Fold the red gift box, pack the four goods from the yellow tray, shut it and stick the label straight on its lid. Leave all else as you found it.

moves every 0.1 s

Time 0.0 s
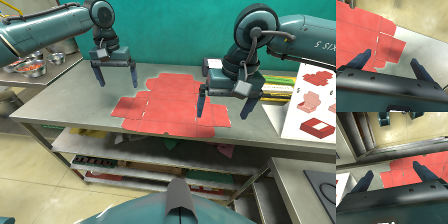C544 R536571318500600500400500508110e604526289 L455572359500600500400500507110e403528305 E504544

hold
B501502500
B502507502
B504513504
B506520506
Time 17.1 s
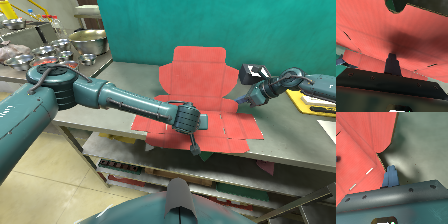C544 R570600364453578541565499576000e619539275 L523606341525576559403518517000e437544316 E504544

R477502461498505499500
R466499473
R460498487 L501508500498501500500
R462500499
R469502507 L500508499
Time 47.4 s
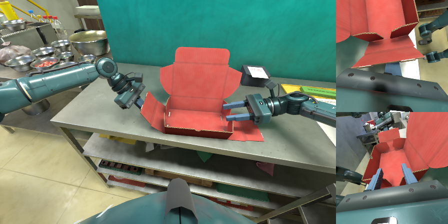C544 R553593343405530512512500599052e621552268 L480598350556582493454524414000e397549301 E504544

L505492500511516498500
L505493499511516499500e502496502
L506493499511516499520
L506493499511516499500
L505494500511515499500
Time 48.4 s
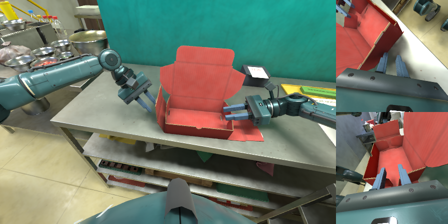C544 R553595343406531512513500599029e621553268 L486591349556582493420552469028e399548303 E504544

R500507500499500500484 L507496499511516499500
R500508500 L507498500511515499500
R500508500500500500496 L508498500511515499500e504497503
R500508500 L509499500511516499500
R499507500 L510499501510515499505
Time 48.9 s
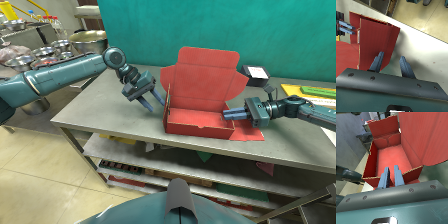C544 R553596343405530512513500599013e621554269 L490590349556582494418557504045e401548305 E504544

L513502500506509499500
L517503499
L519505498500501501500
L518507498
L518508499500500502500
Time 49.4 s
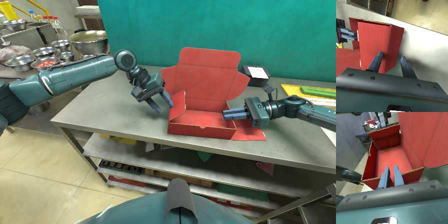C544 R553596343405530513513500599012e621554269 L498592348556583493418556511049e407549307 E504544

L517509499500500503500
L512506500
hold
L501500500
hold
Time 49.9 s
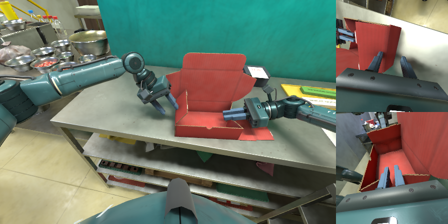C544 R553597343405530512513500599014e621554269 L501594348554584493417554511049e410550309 E504544

hold
L505503500504498505500
L509505499509496511500
L512507499512495514500
L512508499512495514496
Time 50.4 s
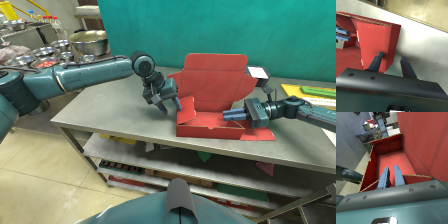C544 R553597343405530512513500599014e621554269 L505594348541591508409540512050e414545311 E504544

L511510499512495514500e520482508
L508513500512495515500e522483508
L505515501512495515500e524489507
L502519502512496515500
L500523503513496515500
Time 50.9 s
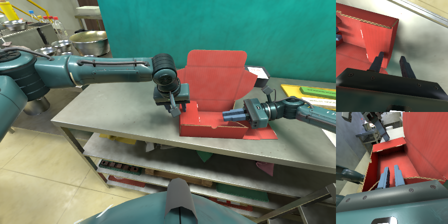C544 R553598343406531512513500599014e621554270 L508593349520592533402517512045e423536315 E504544

L499526504513496515491
L498530506514496513500
L495534508514496511500
L492537511515496508500
R501503504 L491538513514497507471
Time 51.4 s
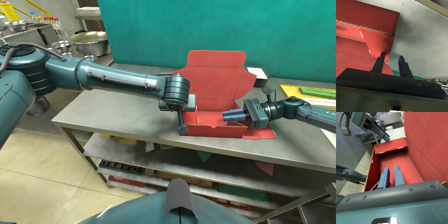C544 R553597344405530512513499599014e621555270 L509592350511578562401506511033e430534316 E504544

L488539511507497506500
L485532510e503509501
L489507504
L488507503
L490506503
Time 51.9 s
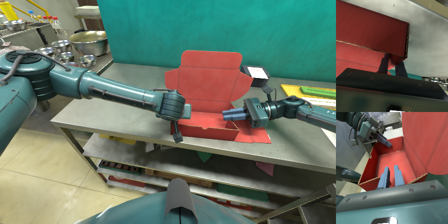C544 R553597343405530512513500599014e621554269 L506600350510576565401503511017e429537315 E504544

L492506503
L493505503
hold
hold
hold
L494502503
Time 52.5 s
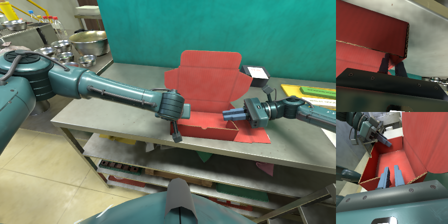C544 R553597343405530512513500599014e621554269 L505600350509576564401503511016e428537315 E504544

L494499503
hold
L497500502500498503500
hold
hold
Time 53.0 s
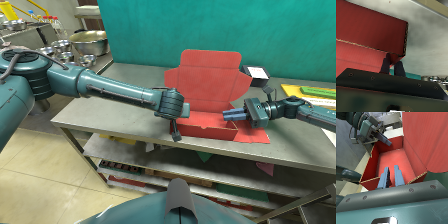C544 R553597343405530512513500599014e621554269 L504600351508576564401502510011e428536315 E504544

hold
L498502501500498502504
hold
hold
L499500502
L499498502
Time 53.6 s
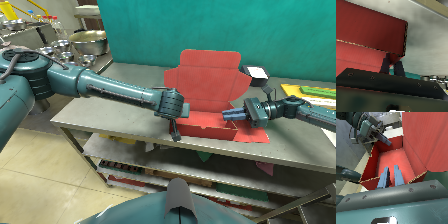C544 R553597343405530512513500599014e621554269 L504600351507576564400501510011e428536315 E504544

hold
hold
L499501501500499501504
hold
hold
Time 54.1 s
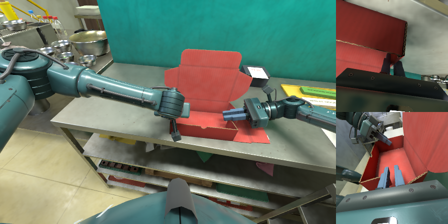C544 R553597343405530512513500599014e621554269 L504599351507576565401500510010e428536315 E504544

L499500501499498501500
hold
hold
hold
L499506500
L499510500
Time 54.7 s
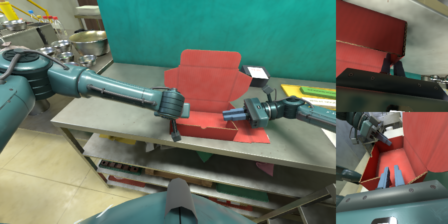C544 R553597343405530512513500599014e621554269 L504600351507576565401501510010e428536315 E504544

L500513501
L500517501
L500521501
L499523500e507510502
L499524500499498501500e507509501
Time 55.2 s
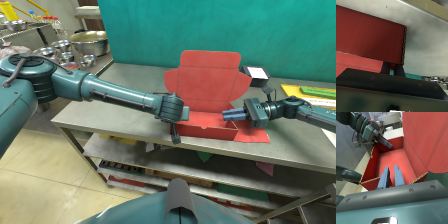C544 R553597343405530512513500599014e621554269 L504604351508576565401501511010e429538315 E504544

L498524500499497502510
L498519501499498502505
L498515501499498504500
L497514502501499505500
L497514502502499505500
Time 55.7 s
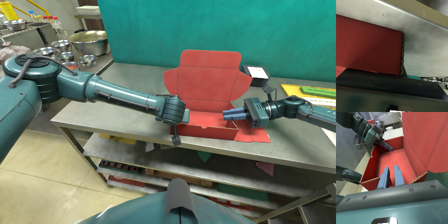C544 R553597343405530512513500599014e621554269 L504606351503577563401497510015e431539316 E504544

L498514502
hold
hold
hold
hold
R486503502
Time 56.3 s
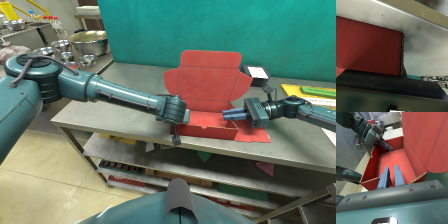C544 R552597344405530512513500599014e621554269 L503606351503578563401496510016e431539316 E504544

R472501503499501499500
R470502504
R480497504500501500486
R501484501500501499500
R522471499500500495500e511475490 L499512503503499501519
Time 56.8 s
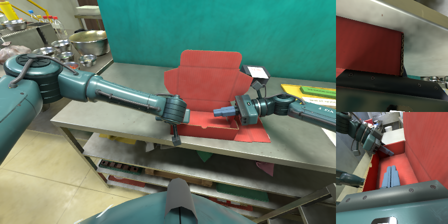C544 R545592344406532514514500599000e620554271 L503606351503578563401496510016e431539316 E504544

R536474497499500489500e513471486 L501508504
R540486496497500485500e511476485 L504500505501499501524
R542495495497500482500e509480487 L504485502495500500500
R541496496497500482500e507481489 L502468498489502499500
R538497495498500482500 L500458494485503498500
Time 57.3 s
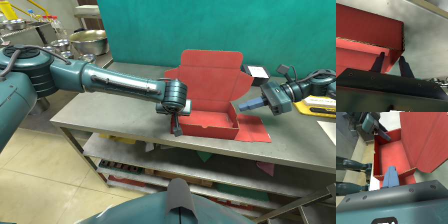C544 R565586341419558512514500599000e625541263 L504597350504585553401497511040e430534315 E504544

R537499495498500481500 L502459494483503498510
R533504496497500481500 L514470494483502500500
R530506496497500481500 L528481494484500502500
R527509497497500481500 L542495493485500502500e549499504
R524511497498500482500 L545508495487500502500e550506501
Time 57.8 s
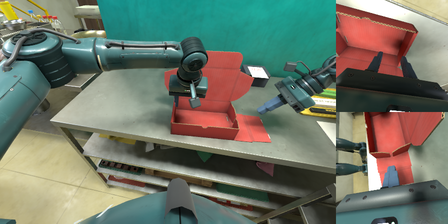C544 R581588339441580508515500599000e626535261 L515586347503596528401500514050e440529315 E504544

R521511498498500482500 L532528499492500501500e536516500
R521512497497500482500 L516544503497500500500e521525501
R521511497497500481500 L505547506e510526501
R521512498498500481500 L502541505e506521500
R522513498498500481500 L501532502
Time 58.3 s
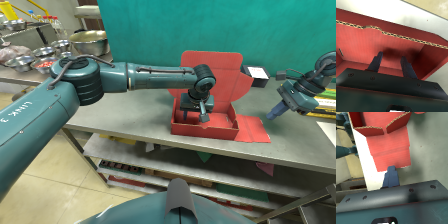C544 R593595337474597504514500599000e625532263 L524608348502598521401499514050e452540315 E504544

R520515498497500482500 L500522501
R515523498498500482500 L500512501
R511531499498500483500
R507523501498500490500
hold
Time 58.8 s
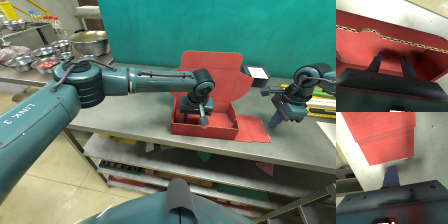C544 R600605336500600500514500599000e623532268 L524609349503598521401500514050e452542315 E504544

L499512501
R500501501500500500500
hold
hold
R500501501
hold
R500502502
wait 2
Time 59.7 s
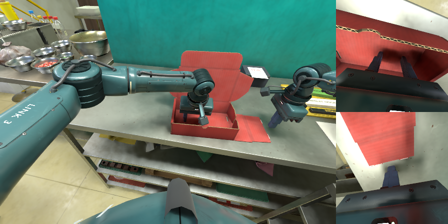C544 R599605337500600500514500599000e623532268 L524609349503598521401500514050e452542316 E504544

hold
R500508502
R500515503
R500516503
R499513503
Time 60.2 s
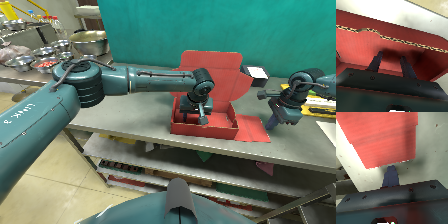C544 R599610337500600500514500599000e622534270 L524609349503598521401500514050e452542316 E504544

R494508502
R489504503
R487500503e496494505
R491494502e498494502
R490487502
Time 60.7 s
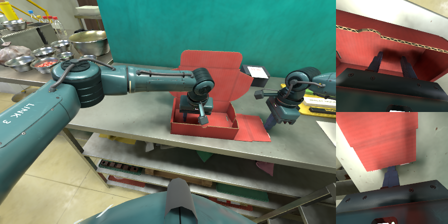C544 R597608338501600500515500599000e621532271 L524608349503598521401500514050e452542316 E504544

R488483502501499503500
R485483503501499508500
R484483503501499514500
R485487503502499518500
R488492502502500519500 L500512500
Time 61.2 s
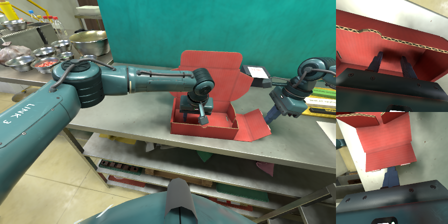C544 R592600338483599503514500599000e623531268 L524608349503598522401500514050e452542316 E504544

R491498502502500520500
R492504503503500520500
R493507503503500520500
R493507502503500520500
R493508502502500520500
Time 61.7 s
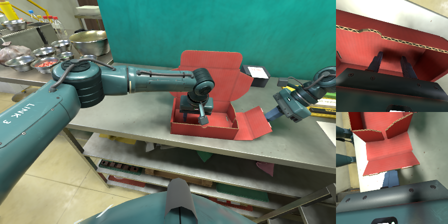C544 R589601339450586508515500599000e626538263 L524608349503598522401500514050e452542316 E504544

R493510502502500519500
R491513502502499516500
R490514503502500512500
R486510503500500505500e498503504
R481506503500498499500e497497507
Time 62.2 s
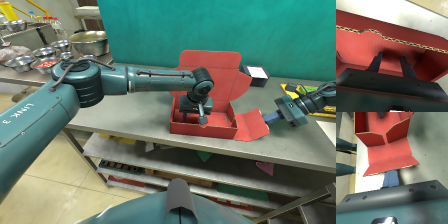C544 R587604340434574511516499599000e626542263 L524608349503598522401500514049e451541316 E504544

R479503502502494495500
R486499500505490494500
R496492498507489494500
R497491499508489494500
R497491499508489494500
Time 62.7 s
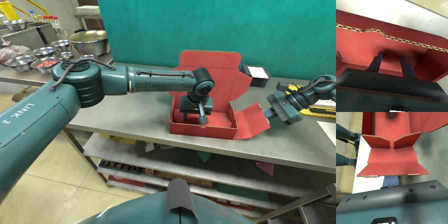C544 R581602339440580509497487599000e626540263 L524608349503598522401500514049e452541316 E504544

R497492499507490495500
R498495500504493497500
hold
hold
R500501501500500500500
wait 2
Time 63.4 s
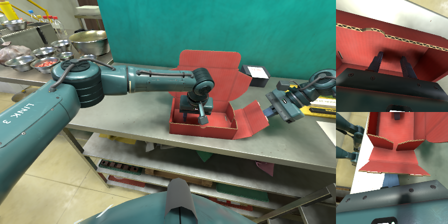C544 R580599338443582508488482598000e626539263 L524608349503598522401500514049e452541316 E504544

R498498501504494499500
R495495501509488499500
R493493501511484499500
R493494501510484499500
R493494501510484499500
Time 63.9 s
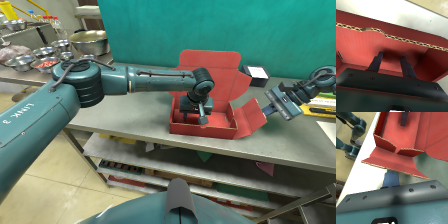C544 R578597339443582509469469590000e626539263 L524608349503598522401500514049e452541316 E504544

R493494500510484499520
R493494500511484498500
R493494501511484498500
R495495502511484499500
R495496501510484499500
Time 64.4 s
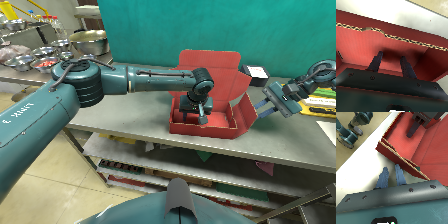C544 R575593339443582508444455569020e626539263 L524608349503598522401500514049e452541316 E504544

R495496501510485499500e499497501
R494496501510485499525
R494497501511484499500
R494498501510484499500
R494498502510485499500
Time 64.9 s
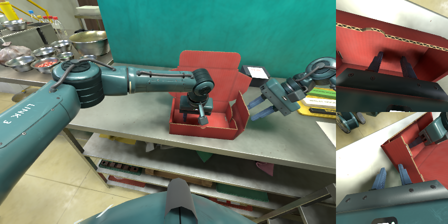C544 R571591339443582508427445541039e625539264 L524609349503598522401500514049e452542316 E504544

R494499503510485499500
R493500504511485499500
R491501504510486499505
R485503504506491499500
R479506504
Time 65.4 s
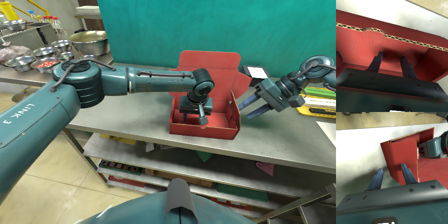C544 R566590340443582508419442512050e624540266 L524609349503598522401500514049e452542316 E504544

R478509504500500498500
R480511504500500496500e493497514
R485510505502501492500e493493511
R489510505505502487500
R495509504507504484500
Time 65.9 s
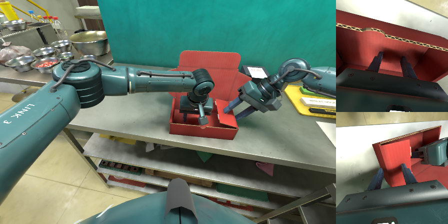C544 R558594342453588512413452511050e621538272 L524609349503598522401500514049e452542316 E504544

R498508504508504484496
R499508504509504484500
R500508504509503484500
R501508504510503484500
R501509505510504485500
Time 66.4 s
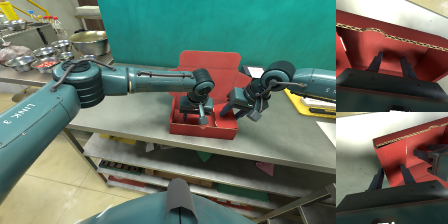C544 R557598343482594529403478511046e619534275 L524609349503598522401500514049e452542316 E504544

R501509505511504485500
R502508505511503486490
R503508505513503488500
R505508505515503490500
R503508506516501493500e499505502
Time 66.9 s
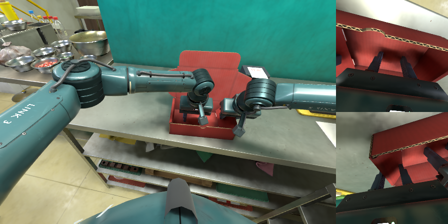C544 R558600345506586551401498514037e615533279 L524609349503598522401500514049e452542316 E504544

R504508506516500496490e501507499
R506506504510500499471
R505505501504500500500
R505505500
R506505500
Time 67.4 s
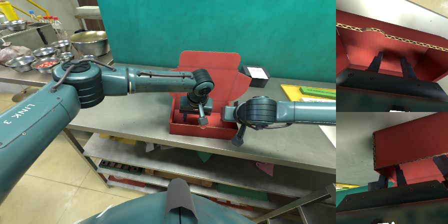C544 R560601346508576564401498514019e618535277 L524609349503598522401500514049e452542316 E504544

R506505500
R505504500
hold
R505503501
hold
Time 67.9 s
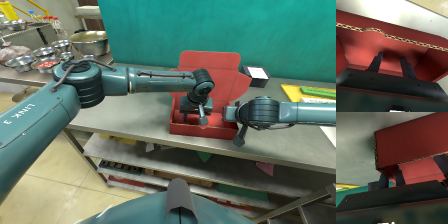C544 R560601346507576565401498514015e618536276 L524609349503598522401500514049e452542316 E504544

hold
hold
R503502501
R503500500
hold
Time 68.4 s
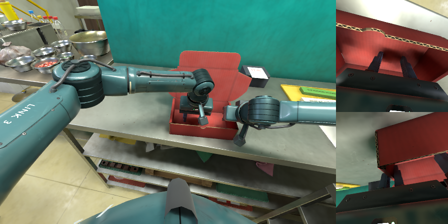C544 R561601345508576564401499514010e618535276 L524609349503598522401500514049e452542316 E504544

hold
hold
R501506501499500500497
R501512501
R501518501
R501523501
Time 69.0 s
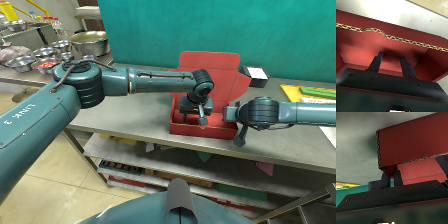C544 R561601346509575565401500514009e618536276 L524609349503597522401500514049e452542316 E504544

R501527500497501500505
R501529500497501500510
R502523500498500499506
R503514503499500498500
R504515503500501497500
